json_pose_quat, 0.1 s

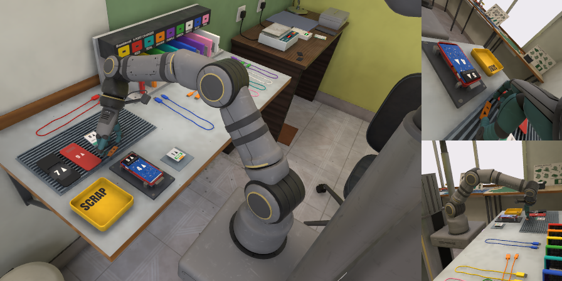R 497 77 22, -6 -1 -100, -24 97 0, 27, tips 13 12 91, 13 67 92, 6 36 62. Base. Camera 10 416 586, 35 -65 -67, -82 -56 11
{"arm": {"position": [0.497, 0.077, 0.022], "rotation": [0.030, 0.123, -0.992, 0.003], "gripper": 0.027, "thumb": [0.013, 0.012, 0.091], "index": [0.013, 0.067, 0.092], "middle": [0.006, 0.036, 0.062]}, "base": [0.000, 0.000, 0.000]}

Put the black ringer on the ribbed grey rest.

{"arm": {"position": [0.477, 0.078, 0.046], "rotation": [0.036, 0.071, -0.997, 0.004], "middle": [0.006, 0.037, 0.061]}}
